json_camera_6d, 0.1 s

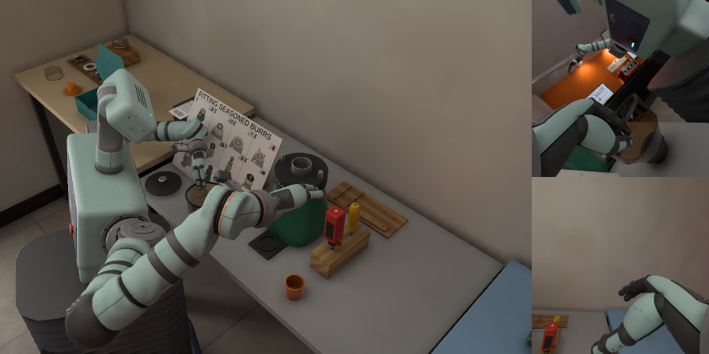R 61 49 965, 23 21 95, 92 -36 -14, 75, tips 13 -5 105, 18 83 106, 3 84 106. L -211 30 1629, 13 98 16, -22 -12 97, 0, tips 14 -33 104, 18 -45 105, 4 -43 106. Base. Camera 1193, 1 -76 -66
{"right": {"position": [0.061, 0.049, 0.965], "rotation": [-0.309, -0.909, 0.280, 0.924, -0.357, -0.140], "gripper": 0.075, "thumb": [0.013, -0.005, 0.105], "index": [0.018, 0.083, 0.106], "middle": [0.003, 0.084, 0.106]}, "left": {"position": [-0.211, 0.030, 1.629], "rotation": [-0.967, 0.161, -0.198, -0.219, -0.124, 0.968], "gripper": 0.000, "thumb": [0.014, -0.033, 0.104], "index": [0.018, -0.045, 0.105], "middle": [0.004, -0.043, 0.106]}, "base": [0.000, 0.000, 0.000]}

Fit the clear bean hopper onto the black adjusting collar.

{"right": {"position": [0.060, 0.049, 0.965], "rotation": [-0.309, -0.909, 0.279, 0.923, -0.357, -0.141], "gripper": 0.075, "thumb": [0.013, -0.005, 0.105], "index": [0.018, 0.083, 0.106], "middle": [0.003, 0.084, 0.106]}, "left": {"position": [-0.210, 0.019, 1.619], "rotation": [-0.967, 0.161, -0.198, -0.218, -0.122, 0.968], "gripper": 0.000, "thumb": [0.015, -0.046, 0.099], "index": [0.018, -0.039, 0.102], "middle": [0.004, -0.038, 0.103]}, "base": [0.000, 0.000, 0.000]}
